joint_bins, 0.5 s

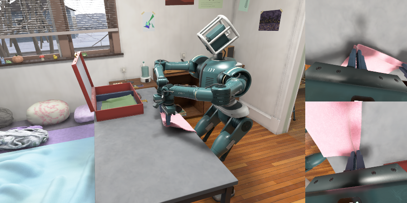R joints 95 17 -98 96 -88 83 -12, 435 -16 61, 2 -1 -100, 100 1 2, 5. L joints 99 42 -102 103 94 -82 -119, 460 170 72, 3 0 -100, 0 -100 0, 4. Torso joints 287. Base. Camera 807 1139 666, -24 -88 -40, -96 28 -5

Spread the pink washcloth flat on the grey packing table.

120 117 127 77 129 126 89 16 118 102 126 70 132 133 95 0 127 128 128 128
